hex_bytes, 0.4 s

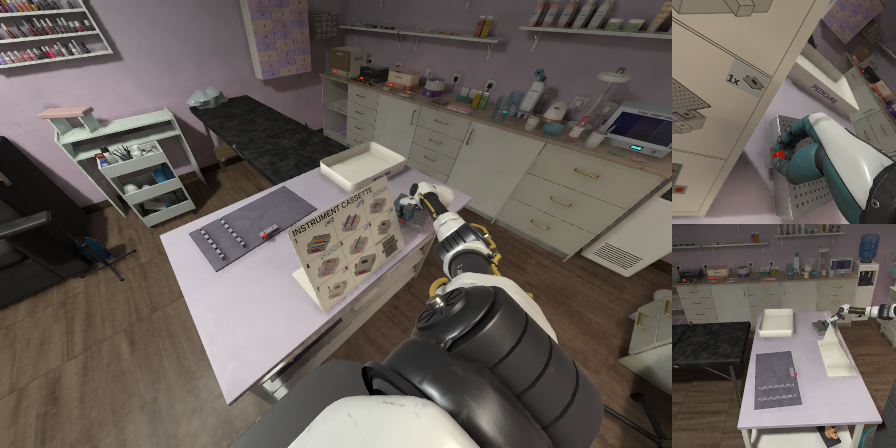R 287 656 688, 0 100 3, -42 -3 91, 5, tips 16 36 124, 25 56 125, 7 57 125, -10 43 56, -22 42 51. Base. Head -40 45. Camera 713, 0 71 71, 100 0 0

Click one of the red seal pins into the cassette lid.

7B088A70D7C57EB7FDFFF800800800800800800800800800800800800800800800800800800800800
